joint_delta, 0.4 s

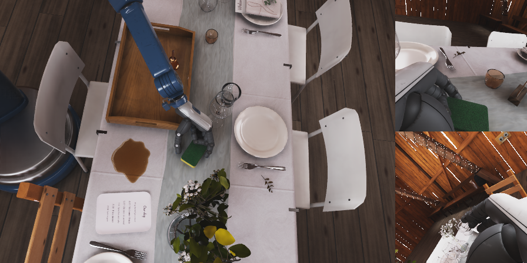R joints 9 15 -13 126 13 -48 90, 743 -88 402, 54 82 -17, 84 -55 1, 136, tips 21 -15 175, 30 148 177, 6 149 178, -18 150 173, -40 147 146. L joints 8 54 -26 84 28 -20 89, 768 533 25, 48 -51 -72, -73 -68 -1, 57, tips 22 -12 177, 22 -120 178, 9 -62 105, -14 -57 94, -30 -55 85. Torso joints 464. Camera 930 240 1101, -18 31 -93, 65 75 12

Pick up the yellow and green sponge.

L501500500500500499500497t500496500i500504500m500500500r500500500l500499500
